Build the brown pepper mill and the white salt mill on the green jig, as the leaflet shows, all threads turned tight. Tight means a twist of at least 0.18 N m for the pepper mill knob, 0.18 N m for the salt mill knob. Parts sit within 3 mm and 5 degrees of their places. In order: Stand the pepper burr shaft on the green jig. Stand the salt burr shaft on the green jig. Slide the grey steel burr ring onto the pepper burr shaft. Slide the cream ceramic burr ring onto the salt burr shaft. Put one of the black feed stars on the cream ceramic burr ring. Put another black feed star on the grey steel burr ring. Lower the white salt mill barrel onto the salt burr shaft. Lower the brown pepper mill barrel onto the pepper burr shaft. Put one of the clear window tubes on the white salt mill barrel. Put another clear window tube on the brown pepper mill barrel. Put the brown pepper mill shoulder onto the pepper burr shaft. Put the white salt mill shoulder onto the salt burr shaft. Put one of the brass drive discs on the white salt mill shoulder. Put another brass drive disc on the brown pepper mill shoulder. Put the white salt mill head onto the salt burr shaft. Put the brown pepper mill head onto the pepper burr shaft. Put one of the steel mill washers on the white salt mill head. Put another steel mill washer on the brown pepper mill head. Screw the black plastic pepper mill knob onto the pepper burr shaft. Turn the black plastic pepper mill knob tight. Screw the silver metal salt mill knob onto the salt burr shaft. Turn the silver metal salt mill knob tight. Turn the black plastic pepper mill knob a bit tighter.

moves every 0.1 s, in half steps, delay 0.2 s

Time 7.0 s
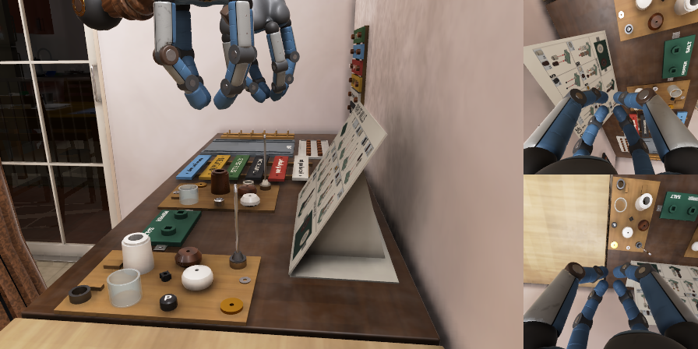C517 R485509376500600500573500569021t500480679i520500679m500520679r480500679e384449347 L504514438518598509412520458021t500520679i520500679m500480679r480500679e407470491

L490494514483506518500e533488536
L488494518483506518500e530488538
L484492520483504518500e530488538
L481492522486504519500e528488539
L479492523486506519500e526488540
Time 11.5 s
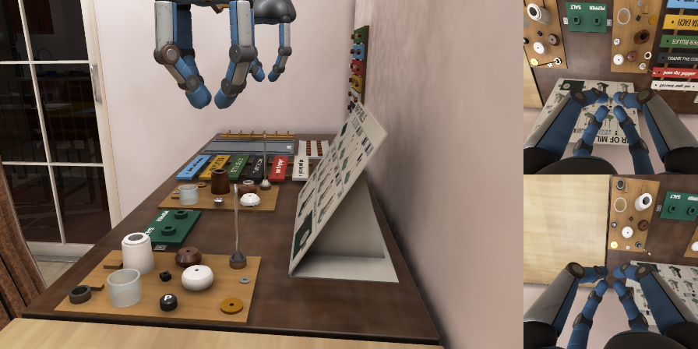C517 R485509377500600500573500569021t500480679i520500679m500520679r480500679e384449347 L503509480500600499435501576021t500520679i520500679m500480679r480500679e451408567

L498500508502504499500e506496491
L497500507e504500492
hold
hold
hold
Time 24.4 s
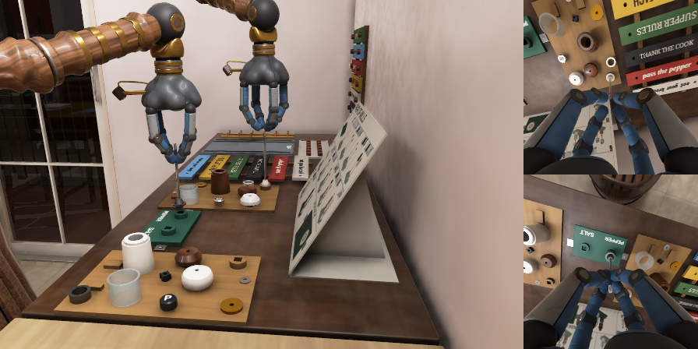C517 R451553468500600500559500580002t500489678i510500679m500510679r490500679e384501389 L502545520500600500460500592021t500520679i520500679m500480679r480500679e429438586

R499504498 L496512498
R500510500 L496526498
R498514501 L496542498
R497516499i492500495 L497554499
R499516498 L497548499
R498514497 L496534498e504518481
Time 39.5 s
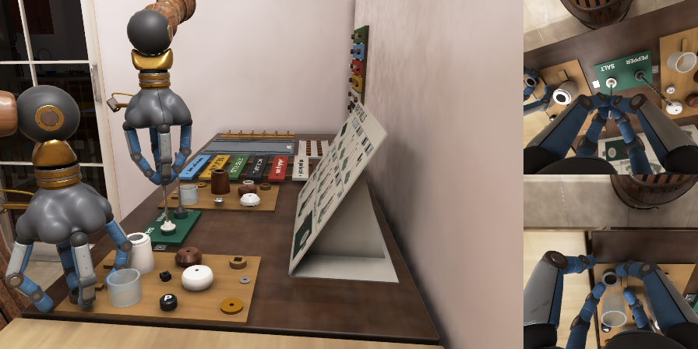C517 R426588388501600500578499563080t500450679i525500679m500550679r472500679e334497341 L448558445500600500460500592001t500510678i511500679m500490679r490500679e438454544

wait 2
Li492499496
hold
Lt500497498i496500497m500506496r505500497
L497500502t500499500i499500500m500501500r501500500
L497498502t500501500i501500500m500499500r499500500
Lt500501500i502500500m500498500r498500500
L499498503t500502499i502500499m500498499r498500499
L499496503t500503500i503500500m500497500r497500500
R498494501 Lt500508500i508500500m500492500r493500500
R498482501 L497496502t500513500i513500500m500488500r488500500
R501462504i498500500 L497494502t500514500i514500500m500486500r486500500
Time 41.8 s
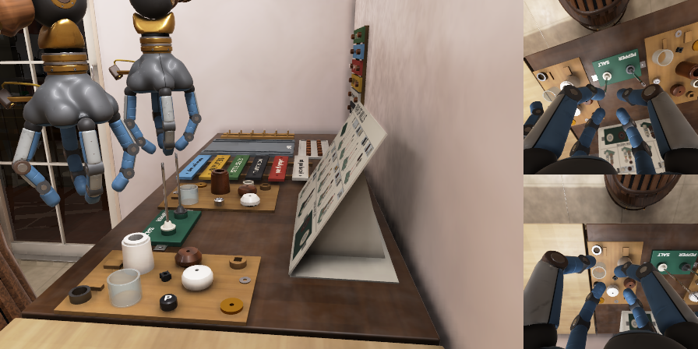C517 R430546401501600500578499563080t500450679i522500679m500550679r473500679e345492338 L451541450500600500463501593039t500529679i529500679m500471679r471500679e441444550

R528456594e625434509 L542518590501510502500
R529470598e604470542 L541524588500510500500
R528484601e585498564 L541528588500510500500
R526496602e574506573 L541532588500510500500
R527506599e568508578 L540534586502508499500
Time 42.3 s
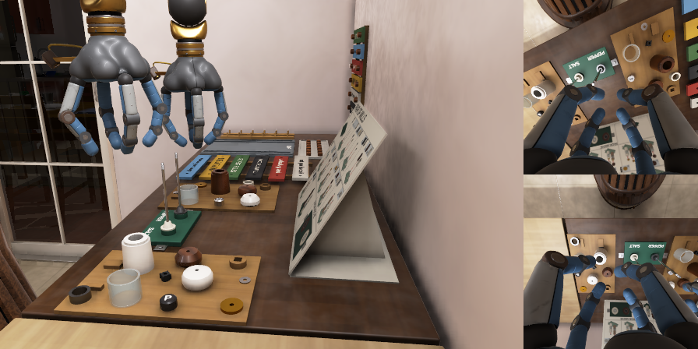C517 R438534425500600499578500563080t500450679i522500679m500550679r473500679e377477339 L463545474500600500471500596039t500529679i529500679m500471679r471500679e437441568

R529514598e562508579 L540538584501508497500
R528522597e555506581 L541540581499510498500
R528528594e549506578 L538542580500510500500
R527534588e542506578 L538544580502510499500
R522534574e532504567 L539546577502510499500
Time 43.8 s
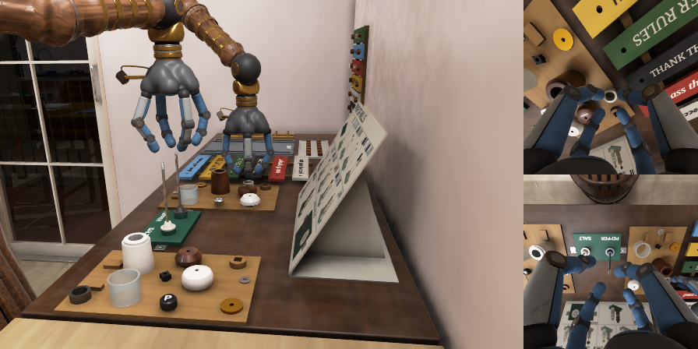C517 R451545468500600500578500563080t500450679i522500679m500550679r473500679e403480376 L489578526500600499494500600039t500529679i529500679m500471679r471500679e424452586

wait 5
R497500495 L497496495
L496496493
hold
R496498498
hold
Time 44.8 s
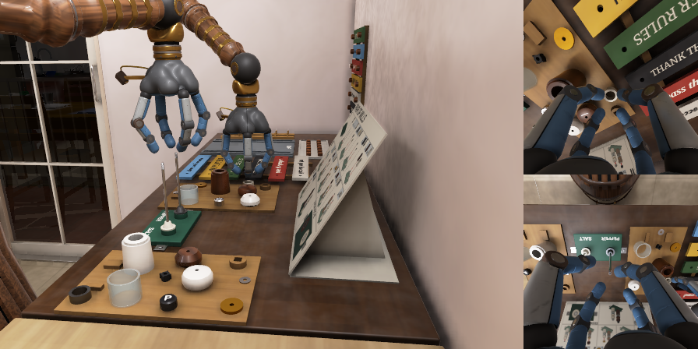C517 R451545468501600500578500563080t500450679i522500679m500550679r473500679e402480375 L489578525500600500494500600039t500529679i529500679m500471679r471500679e424452586

Rt500501500i507500500m500499500r493500500
R493498486t500507500i515500500m500493500r491500500
R488496467t500512500m500488500
R482494443t500512500m500488500
R473492419t500500499i499500498m500497498r503500498e464500435
R469488405t500498500i501500500m500500499r499500500e455496424
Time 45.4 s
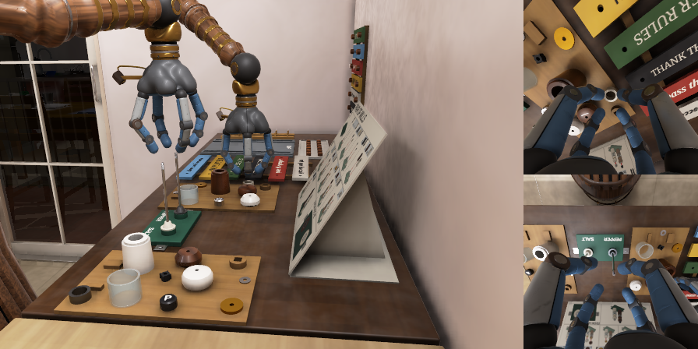C517 R450545465501600500578500563068t500457679i533500679m500544679r465500679e401480372 L489578525500600500494500600039t500529679i529500679m500471679r471500679e424452585

R467488402t500502500i499500500m500498500r501500500e450496423
R466492400t500508499i495500499m500492499r504500499e445496426
R467498399t500510497i490500496m500487496r510500496e441494429
R467506399t500500501i503500501m500500501r497500501e438492431
R469516401i506500502m500504502r494500502e434490436
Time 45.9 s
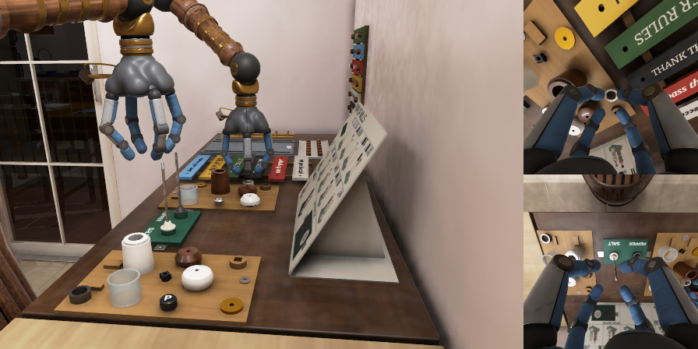C517 R442543440501600501578499563055t500463678i534500678m500537678r466500678e386481351 L489578525500600500494500600039t500529679i529500679m500471679r471500679e424452585

R470528403t500496502e432492444
R470540407e434494450
R471554416e438496460
R475562421
R476568427
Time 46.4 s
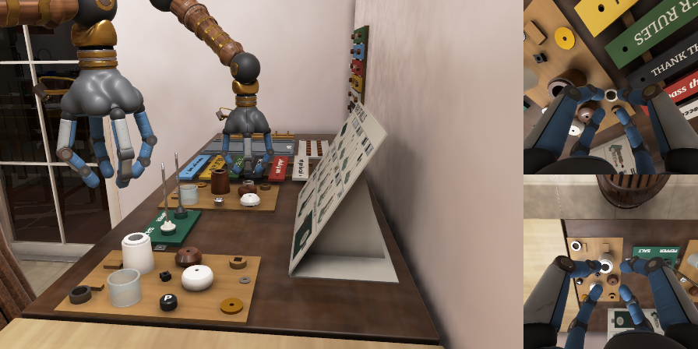C517 R434549414501600501578499563053t500463679i536500679m500536679r464500679e366479334 L489578525500600500494500600039t500529679i529500679m500471679r471500679e424452586

R478574433
R479578439
R481578445
R485564459
R490544473
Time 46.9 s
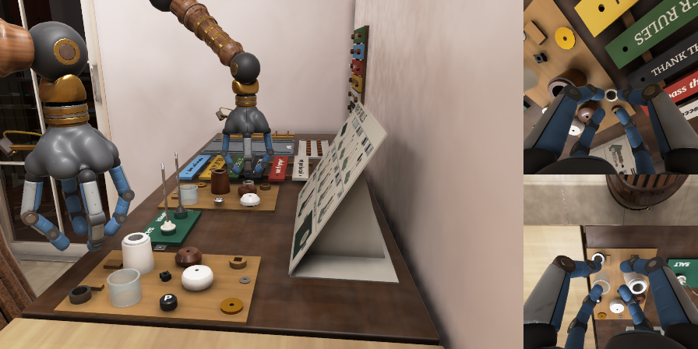C517 R428569394500600500578499563054t500463679i536500679m500536679r464500679e349479327 L489578525500600500494500600039t500529679i529500679m500471679r471500679e424452585

R493524486
R497508495
hold
hold
hold
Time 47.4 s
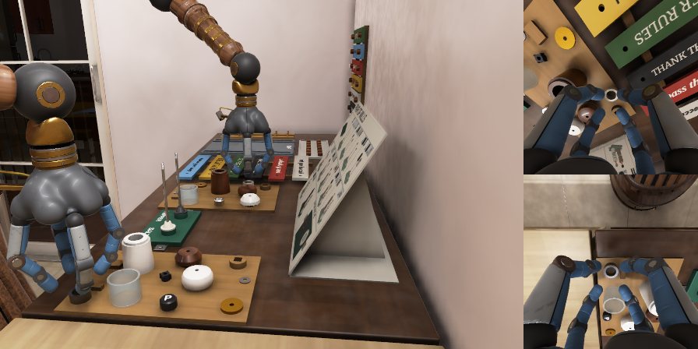C517 R425580387500600500578499563054t500463679i536500679m500536679r464500679e345481327 L489578525500600500494500600039t500529679i529500679m500471679r471500679e424452585

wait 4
R499498503
hold
hold
Rt500497499i498500500m500502499r503500500
hold
Rt500497499m500502499
Rt500495500i497500500m500503500r502500500
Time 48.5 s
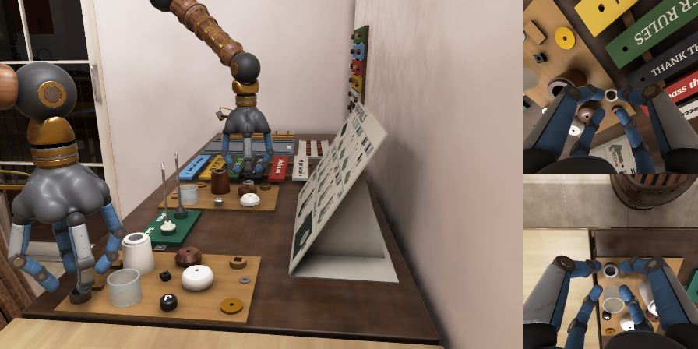C517 R426580388500600500578500563055t500463679i536500679m500537679r464500679e345481327 L489578525500600500494500600039t500529679i529500679m500471679r471500679e424452585

Rt500494500m500503500
Rt500494501m500504500
Rt500494501m500504500r501500500
Rm500504501
Rt500497500m500505501
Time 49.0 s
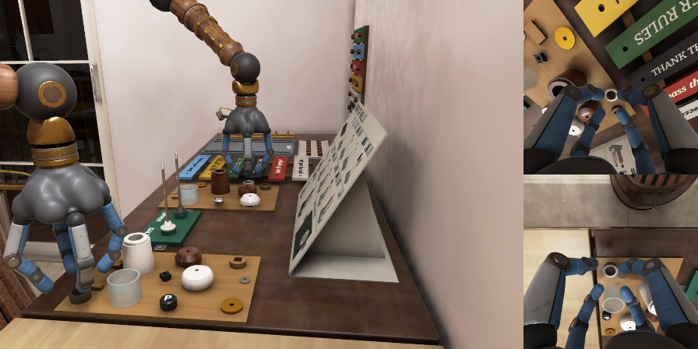C517 R426580388500600500578500563066t500455678i532500679m500541678r467500679e345481327 L489578525500600500494500600039t500529679i529500679m500471679r471500679e424452585

hold
Rm500504500
Rm500504500
R498500501
R498510501
R498520501
R498526501
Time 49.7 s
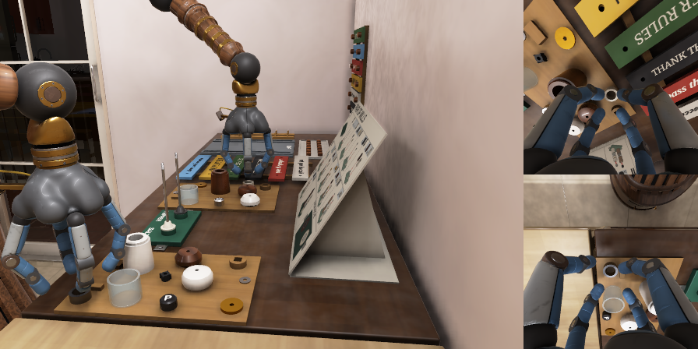C517 R426580388500600500578500563079t500450679i532500679m500549679r468500679e345481327 L489578525500600500494500600039t500529679i529500679m500471679r471500679e424452585

R498526501
R498520501
R498512501
hold
R497500499
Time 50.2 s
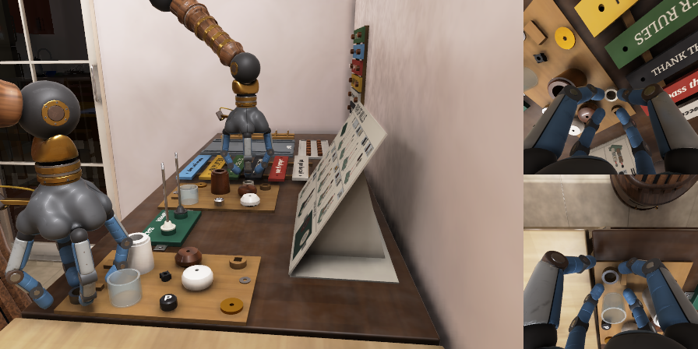C517 R426587388500600500578500563080t500450679i532500679m500549679r468500679e345483329 L489578525500600500494500600039t500529679i529500679m500471679r471500679e424452585

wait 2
Ri498500500r502500500
hold
Ri498500500r502500500
Ri498500500r502500500
Ri498500500r502500500
Ri498500500r502500500
Ri498500500r502500500
Ri498500500r502500500
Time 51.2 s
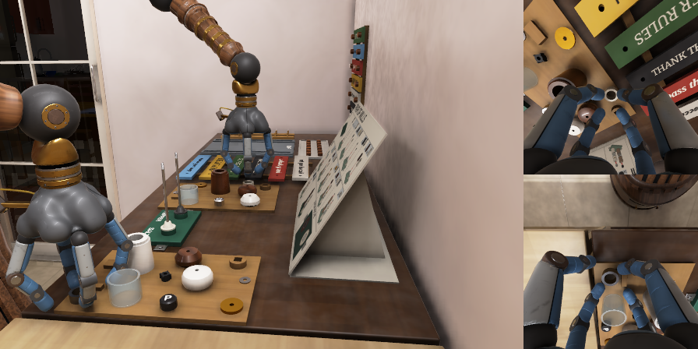C517 R426587388500600500578500563080t500450679i529500679m500550679r471500679e345483329 L489578525500600500494500600039t500529679i529500679m500471679r471500679e424452585

Ri498500500r502500500
Ri498500500r502500500
Ri498500500r502500500
Ri498500500r502500500
Ri498500500r502500500
Ri498500500r502500500
Ri498499500r502500500
Ri498499500r502500500
R498500501
Ri498499500r502500500
hold
Ri498500500
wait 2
R498488501
R498470501
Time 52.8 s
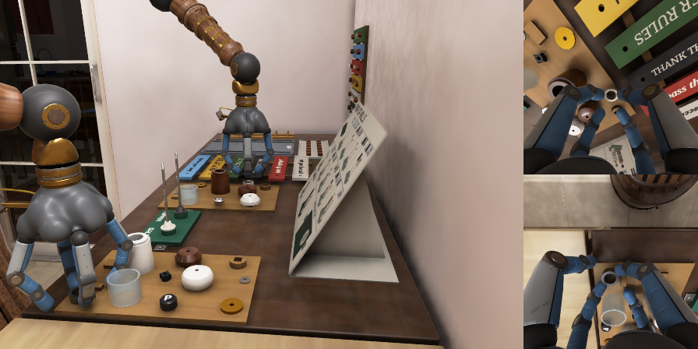C517 R426587388501600500578500563080t500450679i525499680m500550679r475500680e345484329 L489578525500600500494500600039t500529679i529500679m500471679r471500679e424452585

R499444506i496501499r504500499
R500422512e515474483
R504408517i496502499
R505400523i495501498r505501498
R508400533i494500497
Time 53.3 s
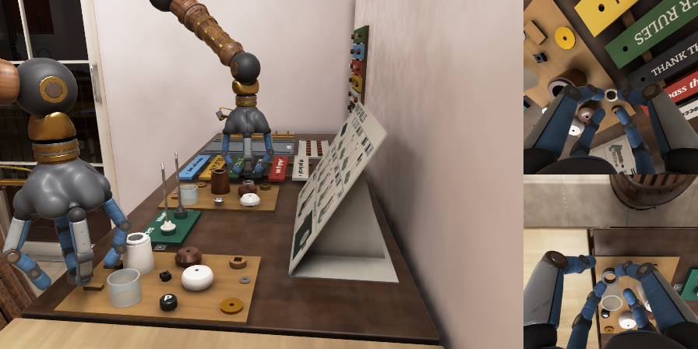C517 R426576389501600500578499563080t500450679i524500681m500550679r475500681e346480326 L489578525500600500494500600039t500529679i529500679m500471679r471500679e424452585

R510404541r506501497
R514410551
R518416560
R520428571
R522440581e584498541
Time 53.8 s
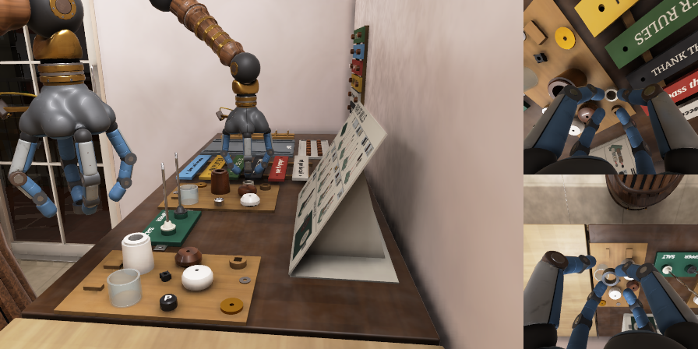C517 R429550398501600500578499563080t500450679i524501680m500550679r476501680e354475325 L489578525500600500494500600039t500529679i529500679m500471679r471500679e424452585

R524454592e591500551
R528466594
R529480598
R527492599
R529502598
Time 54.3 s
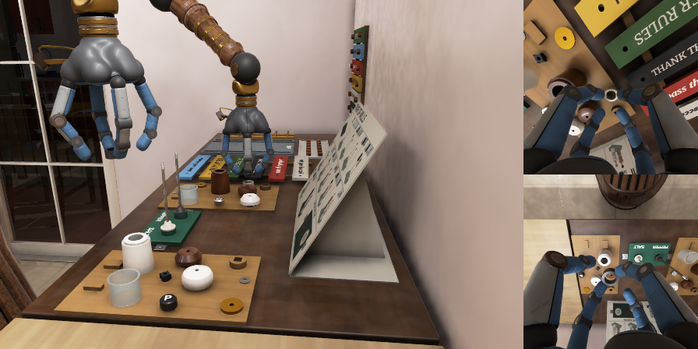C517 R436535421500600500578500563080t500450679i524501680m500550679r476501680e376475336 L489578525500600500494500600039t500529679i529500679m500471679r471500679e424452585

R528510597e567504576
R528520597e560502578
R528526594e552504579
R525532589e544506579
R525532582e536506572
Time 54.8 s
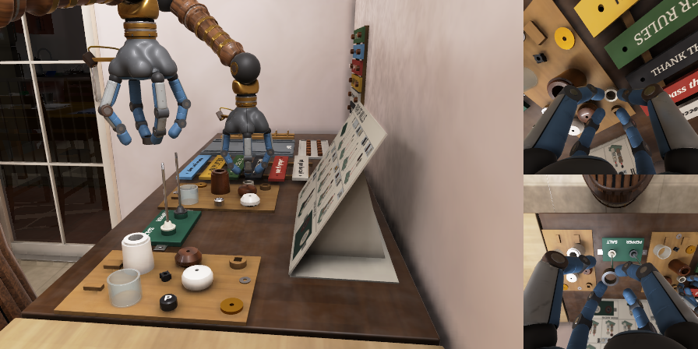C517 R445536448500600499578501563080t500450679i524501680m500550679r476501680e395477357 L489578525500600500494500600039t500529679i529500679m500471679r471500679e424452585

R518528560e525504556
R511520538
R505512516
hold
R498498497
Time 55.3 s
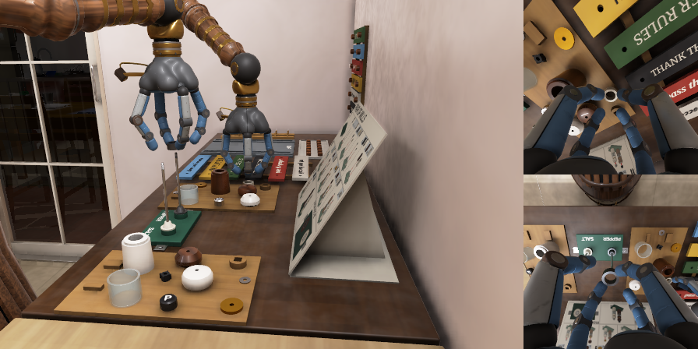C517 R451544468500600499578501563080t500450679i524501680m500550679r476501680e404478375 L489578525500600500494500600039t500529679i529500679m500471679r471500679e424452585

hold
hold
hold
hold
hold
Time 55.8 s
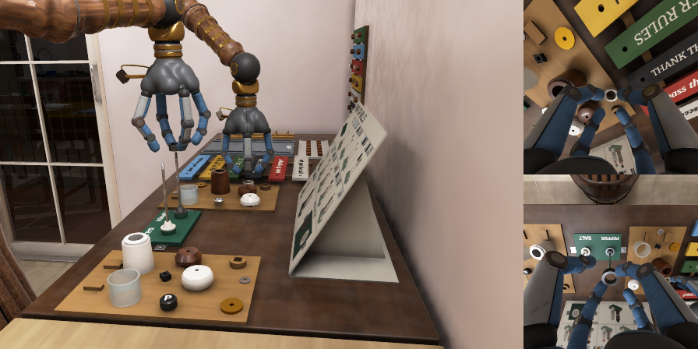C517 R451545468500600500578500563080t500450679i524501680m500550679r476501680e404478375 L489578525500600500494500600039t500529679i529500679m500471679r471500679e424452585

hold
hold
R496498498
R495498496
hold
R498498497
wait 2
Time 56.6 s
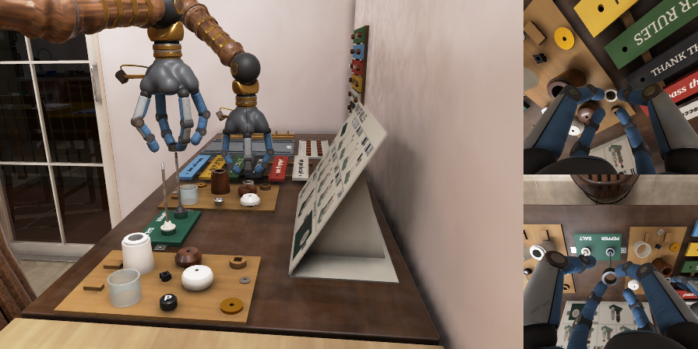C517 R451545468500600500578500563080t500450679i524501680m500550679r476501680e404478375 L489578525500600500494500600039t500529679i529500679m500471679r471500679e424452585

Lt500503500i501500500m500498500r499500500
Lm500494502
Lt500503499
Lt500503499m500494502
Lt500503499m500495501
Lt500504500m500496501
Lt500505501m500496501
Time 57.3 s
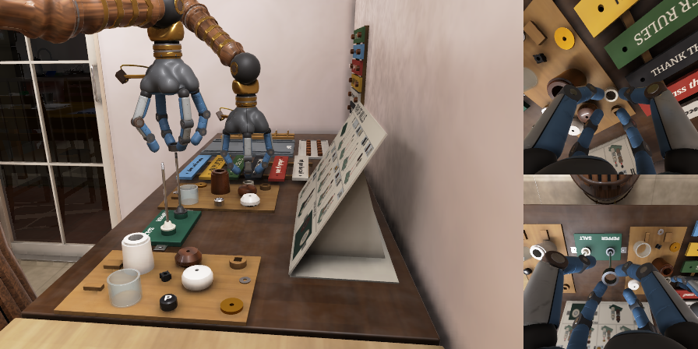C517 R451545468500600500578500563080t500450679i524501680m500550679r476501680e404478375 L489578525500600500494500600049t500533678i530500679m500465681r470500679e424452585

Lt500506501m500496501
Lt500506501m500496501
Lt500505500m500496500
Lt500504500m500496500
Lm500496500
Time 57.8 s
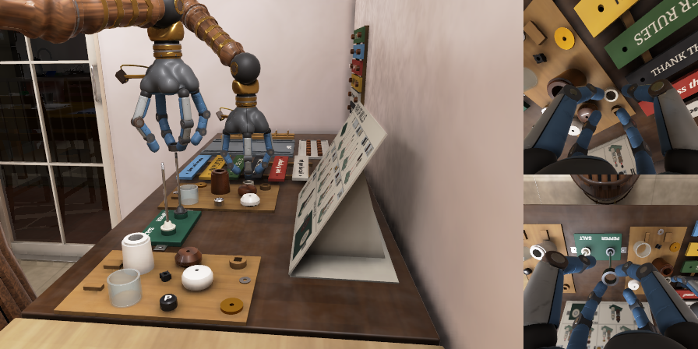C517 R451545468500600500578500563080t500450679i524501680m500550679r476501680e404478375 L489578525500600500494500600063t500541679i530500679m500459683r470500679e424452585

R496502498 L497496499m500496500
R496514498 L497488499500494500500m500495501
R497530495 L497480499500486500500m500495501
R497552495499500496500 L499476498500476500500m500495501
R495570496500500488500e481524503 L499478498500468500500m500496500e503494501
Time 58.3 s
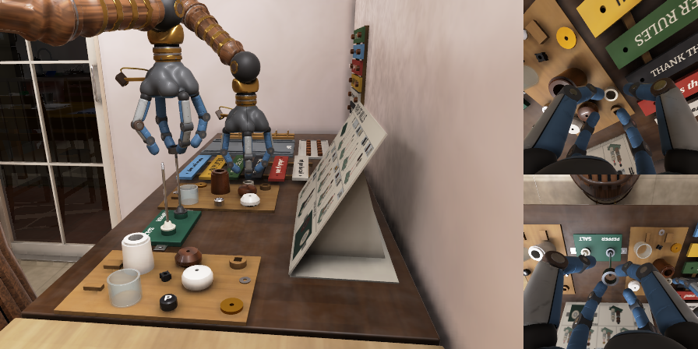C517 R451547468500600500578500563080t500450679i524501680m500550679r476501680e403479375 L489577525500600500490500600072t500544679i530500679m500453683r470500679e424451586

R490576499497500478500e473528499 L497486499500464500500m500496500
R489574498496502469500e468530495 L497492499502464499500m500496500
R486566500497500466500 L496496498500464500500m500496500
R487558499497500466500 L498498497500464500500m500496500
R488552500498500468500 L499498498500464500500m500496500
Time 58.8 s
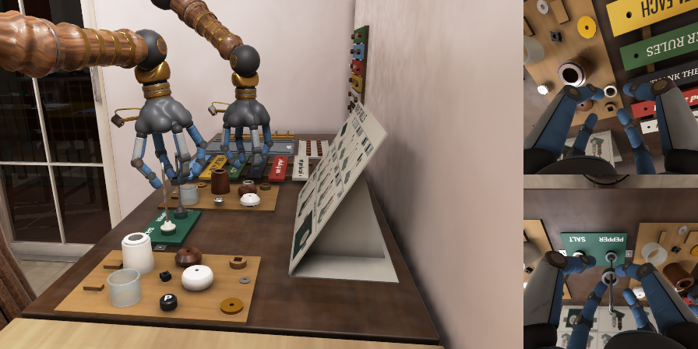C517 R450567468518598497577488563080t500450679i524501680m500550679r476501680e396486374 L489573525500600500460500592079t500544679i530500679m500447683r470500679e423450588

R488546500499500472500 L497498499500464500500m500496500
R491538501498500482500 L497498499500462500500m500496500e502510492
R494528499499500491500 L499498498500464500500m500496500
R498514497 L499498498500464500500m500496500
L497498499500466500500m500496500
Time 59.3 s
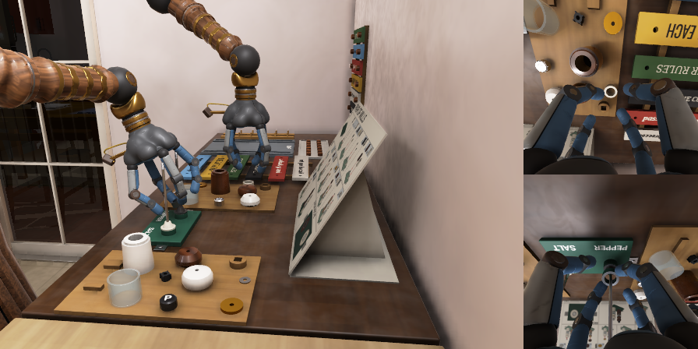C517 R449579468540592495572472563080t500450679i524501680m500550679r476501680e388493374 L489573525500600500430500572084t500545679i530500679m500441683r470500679e422453588

L497498499502474499500m500496500
R497498499 L496498498502484499500m500496500
L498498497500492500500m500496500
Lm500496500
Lm500496499
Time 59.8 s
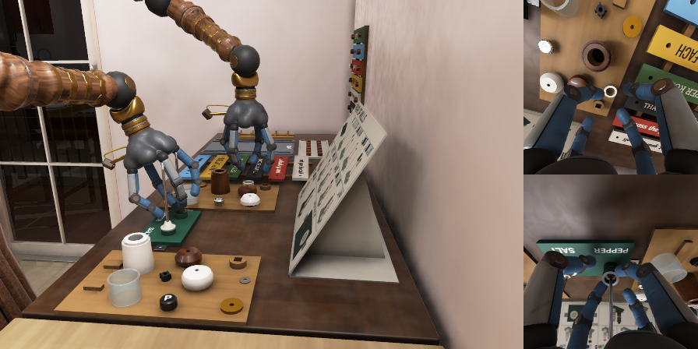C517 R449581468540591495572471563080t500450679i524501680m500550679r476501680e387494375 L489573525500600500415500553090t500545679i530500679m500435683r470500679e420455588

L497496499
Rt500503500i497499498m500497500r503499498 L497498499m500496499
Rt500508500m500492500 L499504498m500495500
R496496498t500512500m500488500r503499499 L498512497m500495500
Rt500512500i497500499m500488500r503500499 L498514497m500495500e507506486
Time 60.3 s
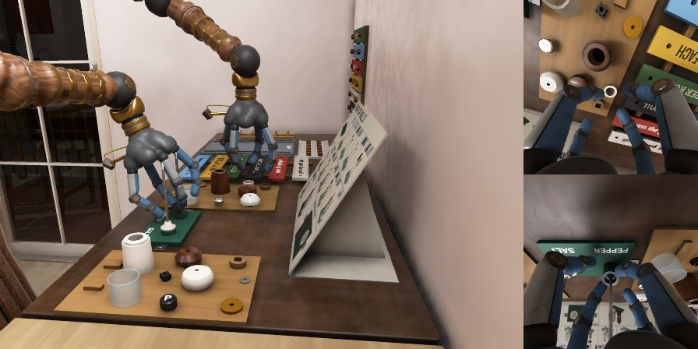C517 R449581468540591495572471563077t500452679i524500680m500548679r476500680e387494375 L489573525500600500415500552095t500545679i530500679m500430682r470500679e420455588

R499494498t500500499i495500498m500499500r505500498 L499514498m500496499
R499478498501500504500t500504500i512500500m500494500r490500500e513488498 L497516499m500497499
R502462499501500509500i511500499m500496500r489500499e519482497 L496518498m500497499
R505452497502500521500i511500498r488500498e526478500 L498520497m500496499
R508446497504500531500t500502500i504500499r496500499e533474502 L498522497m500495499
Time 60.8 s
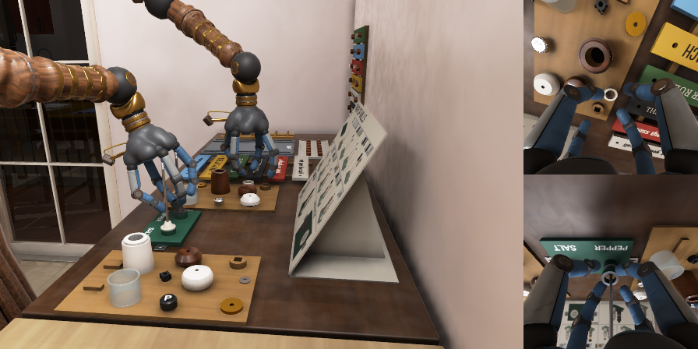C517 R449577468538592496573473563055t500463679i528500679m500537679r472500680e388493374 L489578525500600500415500552101t500545679i530500679m500424682r470500679e421457586

R511436498504500536500i501500500e540468507 L499522498m500495499
R511426498505500537500i499500501e543464510 L497522499m500495499
R508412497503500534500r501500500e543462510 L497516499m500495499
R503402498503500527500e542462509 L496512498m500495499
R500408493501502516500i499500500e531466499 L497508499m500495499
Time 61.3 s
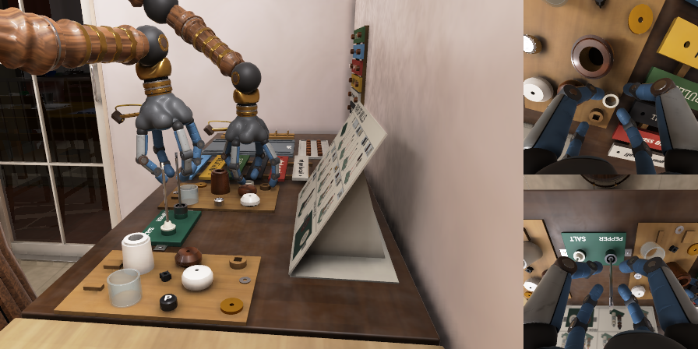C517 R451561468510599499578493562048t500466679i535500679m500534679r466500679e397485374 L490585525500600500415500552108t500545679i530500679m500417680r470500679e421461583

R500420481500504507500e518472488 L499504498m500495499
R502444448501506502500e497482463 L499502498
R506468417500510500500e479492442 L498502497
R505494399500512500500e463500436 L498500497
R508510392500512500500e456504436
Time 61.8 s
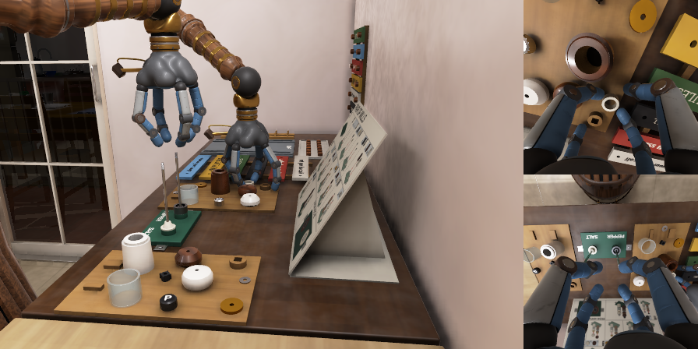C517 R451540460501600500580499560048t500466679i534500679m500534679r466500679e402478370 L490587525500600500415500552114t500545679i530500679m500411679r470500679e420462582

R508522392498514501500e452506441 L497498499
R506530396498514501500e453506447
R507534397500512500500e451504451
R507538397500512500500e452504455
R508542399500514500500e454504463
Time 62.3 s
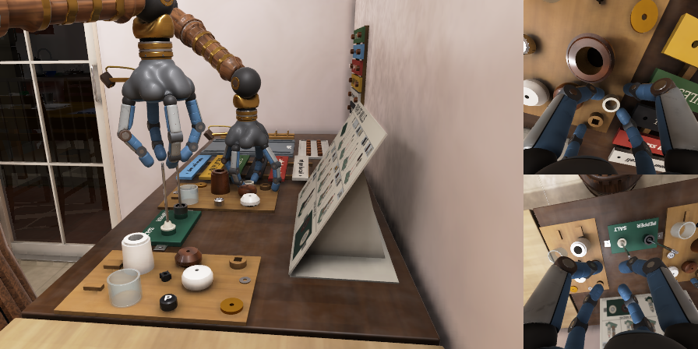C517 R454545431501600500587499549048t500466679i534500679m500534679r466500679e388479352 L490587525500600500415500552114t500545679i530500679m500411679r470500679e420463582

R507548402498514501500
R506550407498512501500
R506550417499510498500
R504544440499508498500
R500534464500508500500
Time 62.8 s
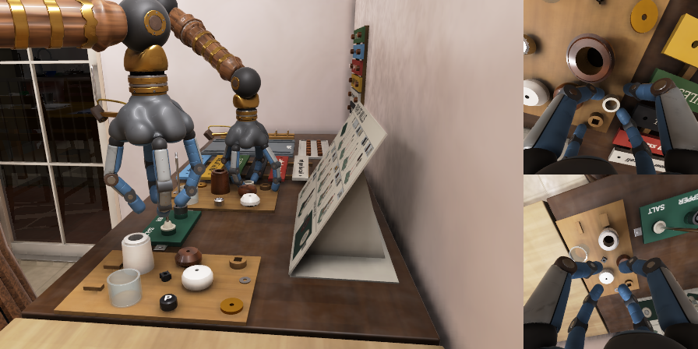C517 R456559405500600500592500538048t500466679i534500679m500534679r466500679e374481342 L490587524500600500415500552114t500545679i530500679m500411679r470500679e420463582

R499518484
hold
hold
hold
hold
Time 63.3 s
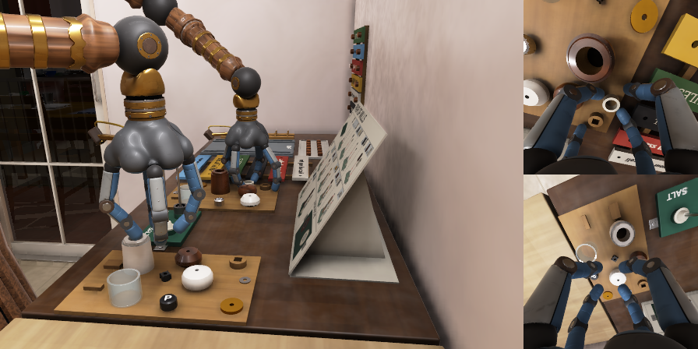C517 R457565398500600501594500534048t500466679i534500679m500534679r466500679e370483340 L490587525500600500415500552114t500545679i530500679m500411679r470500679e420462582

hold
R499498503 L498498501
hold
hold
hold
Li498500500r502500500
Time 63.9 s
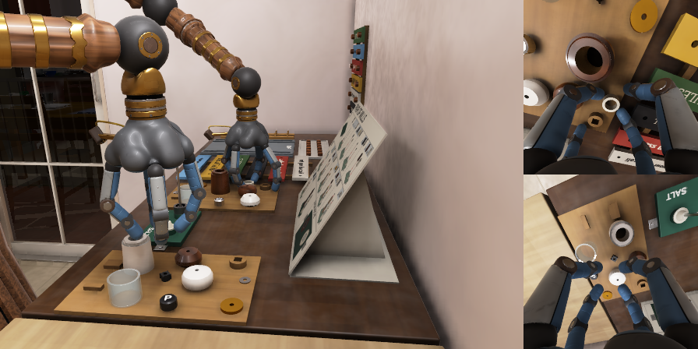C517 R457565398500600500594500534048t500466679i534500679m500534679r466500679e370483340 L490587525500600500415500552114t500545679i530500679m500411679r470500679e420463582

hold
Li498500500r502500500
Li498500500r502500500
Li498500500r502500500
Li498500500r502500500
Li498500500r502500500
Li498500500r502500500
Li498500500r502500500
Li498500500r502500500
Li498499500r502499500
Lr502499500
Li498499500
hold
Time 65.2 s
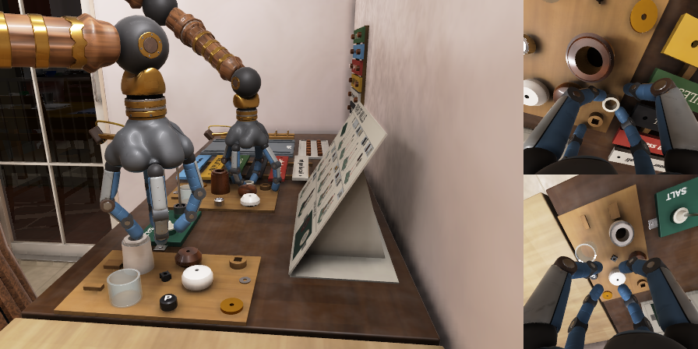C517 R457565398500600500594500534048t500466679i534500679m500534679r466500679e370483340 L490587525500600500415500552114t500545679i525500680m500411679r475500680e420462582

Lr502500500
Li498500500
Li497500500
Lr503501500
hold
hold
Lr506500498
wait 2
R497516507t500505500i495500500m500495500r504500500e512500507 L499490498
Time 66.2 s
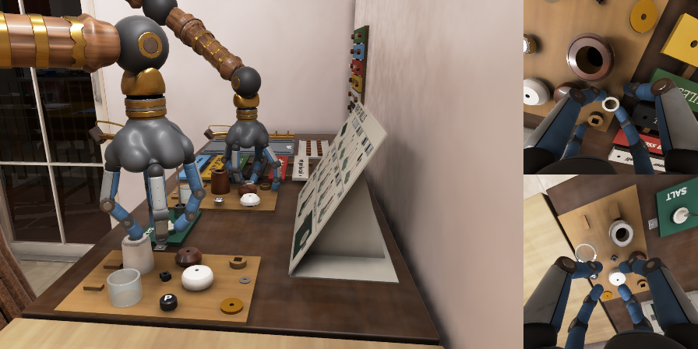C517 R457565398500600500594500534048t500466679i534500679m500534679r466500679e370483341 L490587525500600500415500552114t500545679i525500681m500411679r476500681e420462582

R499534513 L500474493i498500499r504500498
R500542514t500505500i494500500m500495500r504500500 L507450474500504500500
R498538511t500504500i495500500m500495500r504500500 L513432453500508500500
R497522507499500498500t500503500r504500500 L505424435500510500500e535464477
Rt500502499i497500498m500497498r502500499 L499422426500508500500e536460474
